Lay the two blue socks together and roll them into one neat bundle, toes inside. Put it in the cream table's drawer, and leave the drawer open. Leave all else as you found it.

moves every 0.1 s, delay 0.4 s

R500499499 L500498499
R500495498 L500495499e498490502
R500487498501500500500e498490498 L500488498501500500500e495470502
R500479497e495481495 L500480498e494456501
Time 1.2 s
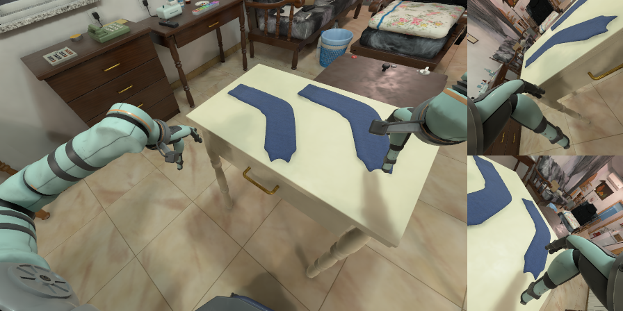C551 R566579314500600500541500591081t513490603i518589604m503590605e611520242 L459598338500600500459500409081t513510603i518411604m503411605e383573288 E524537

R500474497e494475495 L500473497e496451500
R500471498e493473495 L499471497e498452500
R500473499e493474495 L500472499e499459500
R500477499e493477496 L500476500e501468499
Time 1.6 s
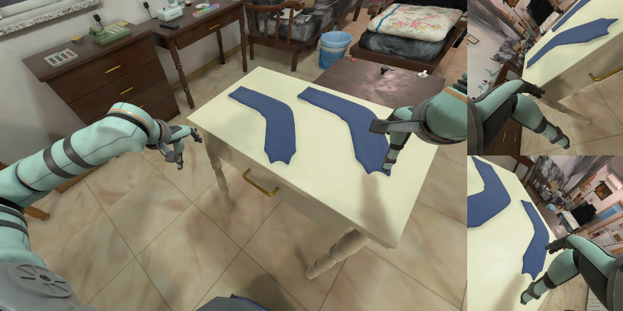C550 R566578315500600500541500591081t513490603i518589604m503590605e611521243 L460598339500600500459500409081t513510603i518411604m503411605e382570290 E524537

R501479500e494478496 L500478500e501474499
R501481500e494480497 L500480499e501478499
R501483499e495482498 L501482499e502480499
R501482499e495480498 L501481499e502479499
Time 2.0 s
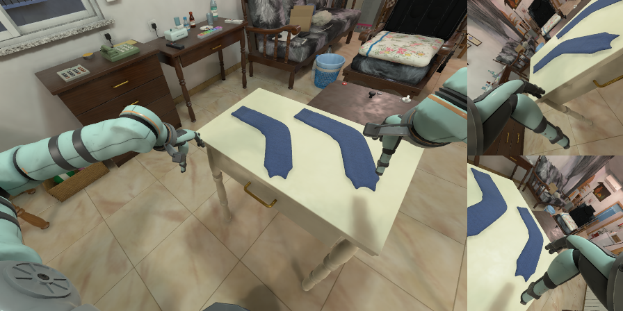C547 R570580322500600500542499591081t513490603i518589604m503590605e611521247 L464600347500600501459501409081t513510603i518411604m503411605e384560298 E524537

R501483499e494480498 L501482499e502479499
R500490499e495485500 L500489499e502484499
L500496500e501492500
R501500500499500500500 L501499499499500500500
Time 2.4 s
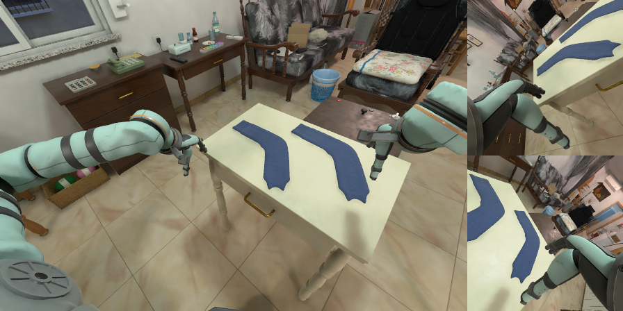C545 R573582327500600500542500591081t513490603i518589604m503590605e611523250 L466602352500600500458500409081t513510603i518411604m503411605e387561302 E524537

hold
L500497500
R500496497501500500500
E497501
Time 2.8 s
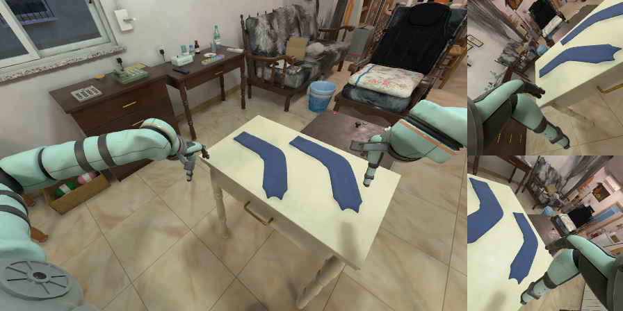C543 R575587331500600500542500591081t513490603i518589604m503590605e611524253 L468606355500600500458500409081t513510603i518411604m503411605e389561306 E524537

R500497498 E479509
E449520
E418532
E402539
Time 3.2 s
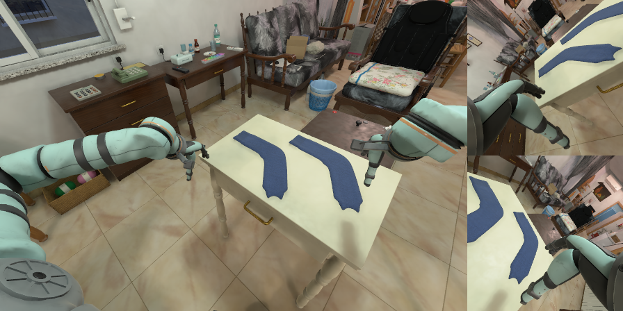C543 R574586330500600500542500591081t513490603i518589604m503590605e611523252 L468606355500600499458500409081t513510603i518411604m503411605e389560305 E524537

E407537
E433527
hold
hold
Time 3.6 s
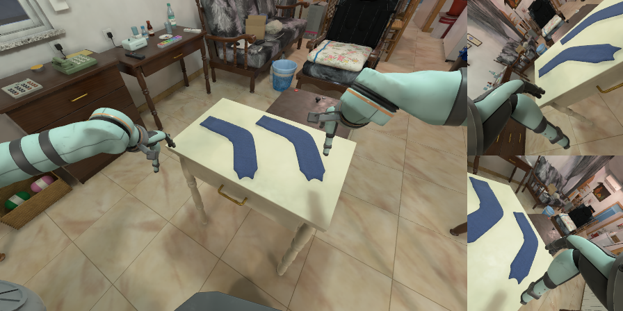C551 R543584349500600500514500599081t513490603i518589604m503590605e600521285 L434604343500600499486500401081t513510603i518411604m503411605e372558273 E507544

hold
hold
hold
hold
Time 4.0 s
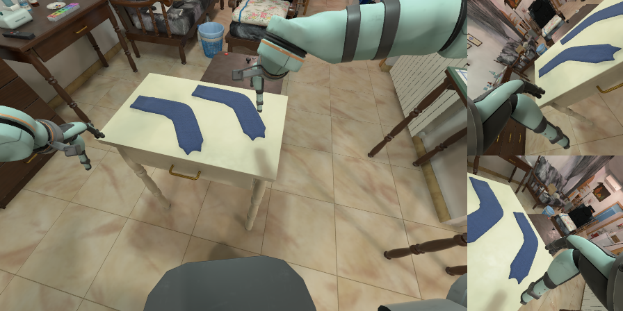C556 R516583357500600500492500600081t513490603i518589604m503590605e586520307 L411602327500600500508500400081t513510603i518411604m503411605e366557245 E495549

hold
B501502498
B505509492
B511518484
B516526476
B520534469
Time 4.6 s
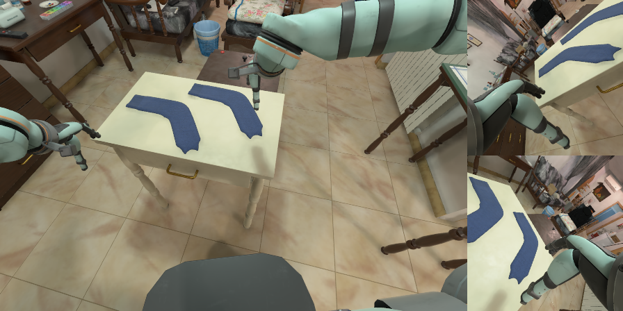C556 R515583358500600500491500600081t513490603i518589604m503590605e585520308 L410602326500600500509500400081t513510603i518411604m503411605e366557244 E494549

B525541462
B529546457
B531551453
B533554450
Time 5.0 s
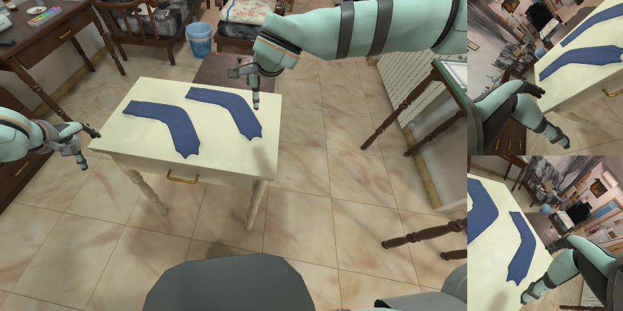C556 R515583358500600500491500600081t513490603i518589604m503590605e584520309 L410602327500600500509500400081t513510603i518411604m503411605e365557245 E494549

B535556448
B536556448
B535555448
B534553450
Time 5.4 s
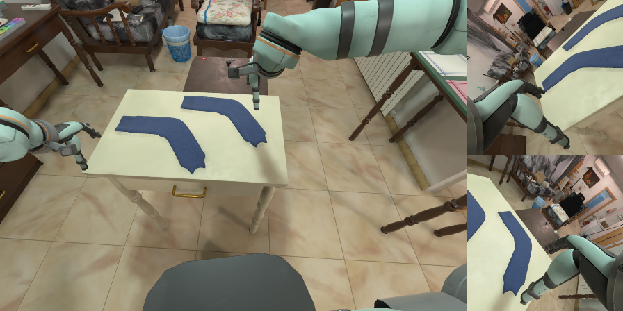C556 R515583358500600500491500600081t513490603i518589604m503590605e586520309 L410602327500600500509500400081t513510603i518411604m503411605e369557240 E494549

B531550453
B528545458
B524540464
B520533470
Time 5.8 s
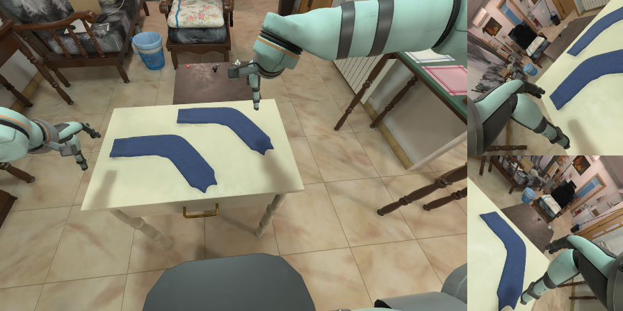C556 R515583358500600500491500600081t513490603i518589604m503590605e588520308 L410602327501600500509499400081t513510603i518411604m503411605e370557240 E494549

B515525477
B510517485
B505508493
hold
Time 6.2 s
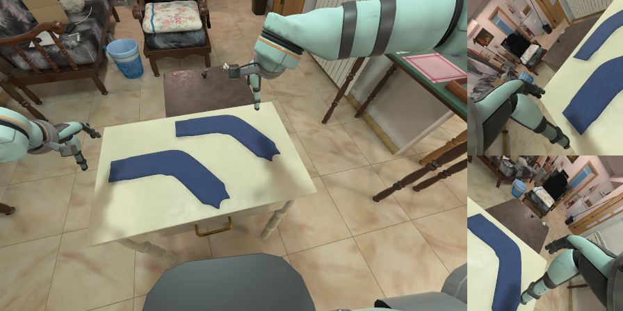C556 R516583357500600500491500600081t513490603i518589604m503590605e587520307 L411602326501600499509499400081t513510603i518411604m503411605e367557244 E494549

hold
hold
hold
hold
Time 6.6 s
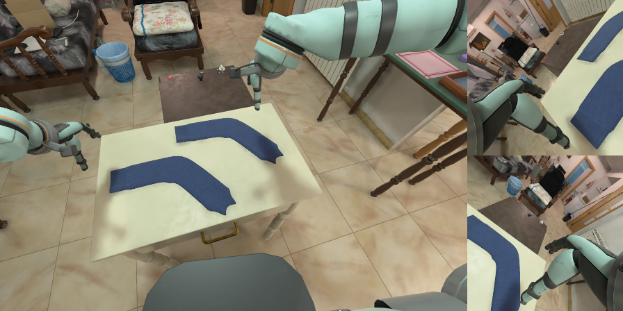C556 R516583357500600500491500600081t513490603i518589604m503590605e587520307 L411602326500600499509499400081t513510603i518411604m503411605e367557243 E494549

hold
hold
hold
hold
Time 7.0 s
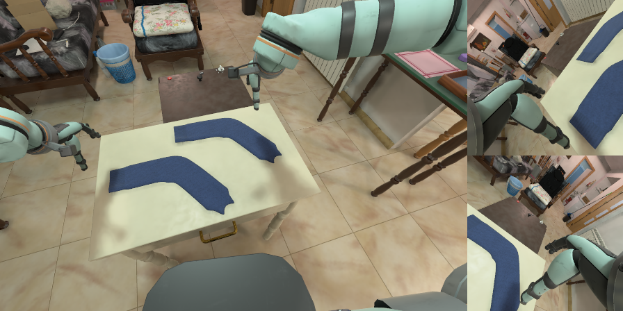C556 R515583358500600500491500600081t513490603i518589604m503590605e585520308 L410602326500600500509500400081t513510603i518411604m503411605e366557244 E494549

R500499498499500501500
R497502496497501503500
R492505491494502507500
R487507486491503512500e501507503
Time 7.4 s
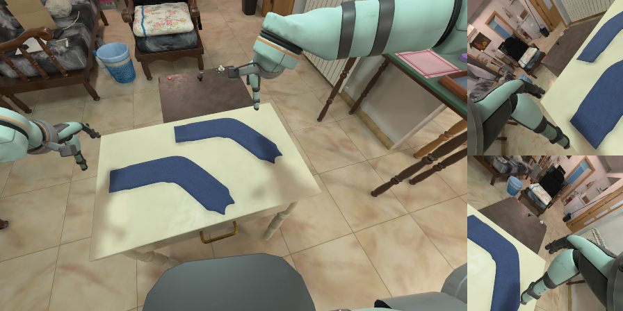C556 R515583358500600500491500600081t513490603i518589604m503590605e585520308 L410602326500600500509500400081t513510603i518411604m503411605e366557244 E494549

R481508481487504516500e501507502
R476509475482506520500e502513503
R471506471477508525500e504517503
R467501469473512529500e504519503
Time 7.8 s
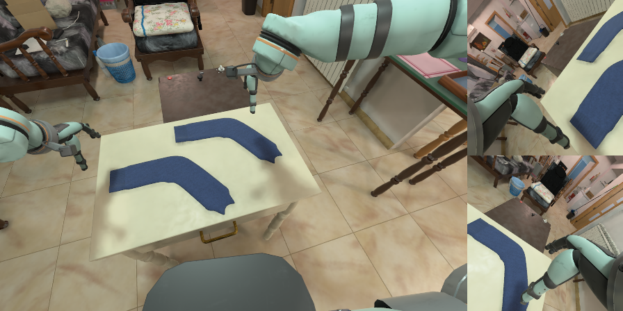C556 R512585355492599493493506600081t513490603i518589604m503590605e586522308 L410602326500600500509500400081t513510603i518411604m503411605e366557244 E494549

R465494469469515532500e504522503
R464485472465518534500e506525502
R465475477460522536500e507528501
R469466486455525538500e507529500
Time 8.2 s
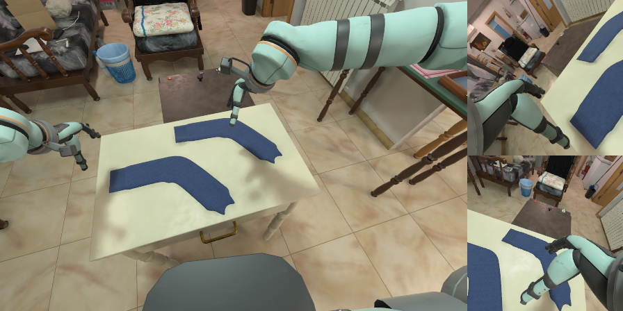C556 R499588343459585469497533594081t513490603i518589604m503590605e587526309 L410602326500600500509500400081t513510603i518411604m503411605e366557244 E494549

R477461499451528538500e507530499
R487459514446531537500e509532497
R498462528443533537500e509534495
R511471540440534536500e509534493
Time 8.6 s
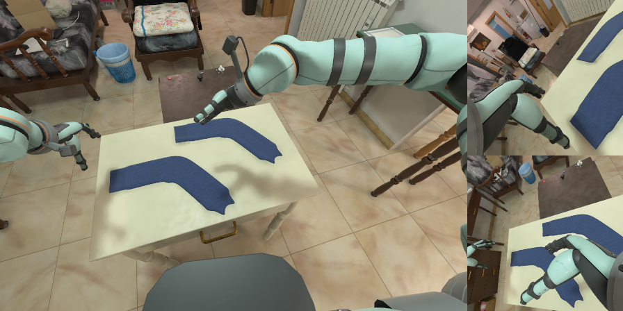C556 R481578332415528456492577564081t513490603i518589604m503590605e589536310 L410602326500600500509500400081t513510603i518411604m503411605e366557244 E494549

R523485548438534535500
R534502551437534534500
R542519549436534532500e510533488
R547535542437534530500
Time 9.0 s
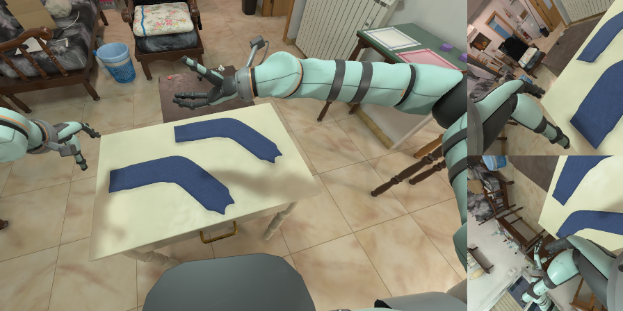C556 R476560343410458510458591501081t513490603i518589604m503590605e592548309 L410602326500600500509500400081t513510603i518411604m503411605e366557244 E494549

R549549531438533528500
R548557517440532526500e508527485
R546561504443531523500e508527484
R543560493447529520500e507525483
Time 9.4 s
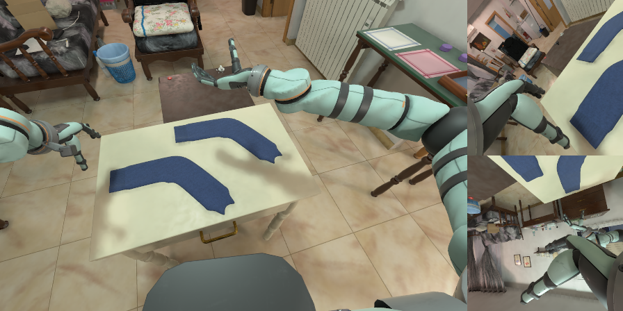C556 R493564367458473587412538470081t513490603i518589604m503590605e597561305 L410602326500600500509500400081t513510603i518411604m503411605e366557244 E494549

R538556483451527517500e507523483
R533549475455525515500e506520484
R527542470459521512500e505517485
R521533469465517509500e504514487
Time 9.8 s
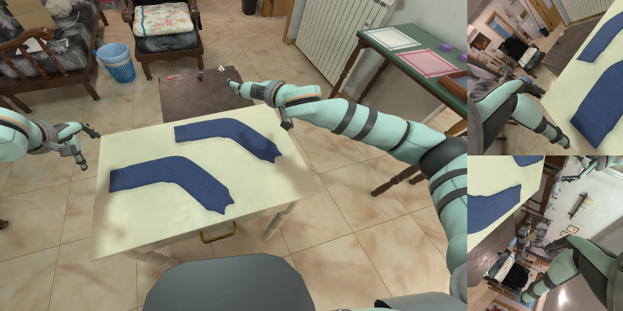C556 R515592373499549587401486507081t513490603i518589604m503590605e601573298 L410602326500600500509500400081t513510603i518411604m503411605e366557244 E494549

R516526471470515507500e503511489
R512519474476512506500e503509491
R509512479481508505500e502507492
R507507485487506503500e501505495
